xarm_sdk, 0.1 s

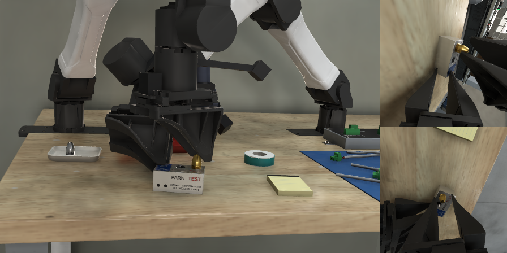R 448 -100 55, 3 2 -100, 93 36 4, 31. L 419 -151 25, 82 -22 -53, 51 -15 85, 25. Camera 1105 -252 226, -96 20 -20, 19 98 5
right.set_servo_cartesian([448.2, -100.4, 55.4, 178.0, -0.6, 111.0])
right.set_gripper_position(355)
left.set_servo_cartesian([418.5, -150.5, 25.4, 122.1, -1.0, 74.6])
left.set_gripper_position(285)

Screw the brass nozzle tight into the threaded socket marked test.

right.set_servo_cartesian([447.7, -103.4, 56.9, 178.3, 0.1, 134.0])
left.set_servo_cartesian([418.4, -150.6, 25.4, 122.1, -1.0, 74.6])
left.set_gripper_position(275)
